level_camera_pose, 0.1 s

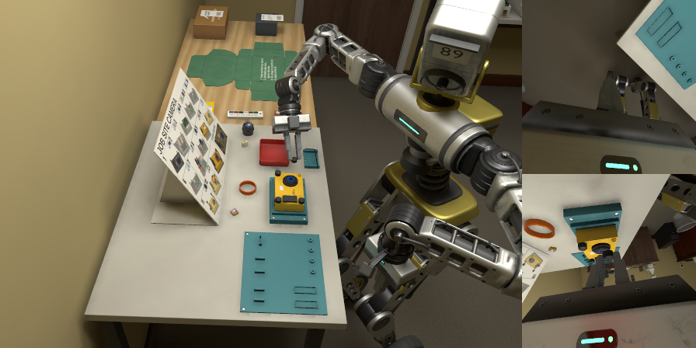R 131 833 1017, 12 71 -69, 99 0 17, 17. L 293 819 554, 0 100 0, -44 0 90, 0. Base. Camera 942, 3 67 74, 100 -4 0
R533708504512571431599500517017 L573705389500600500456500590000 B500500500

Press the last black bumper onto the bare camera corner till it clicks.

R537713498518571432597499524000
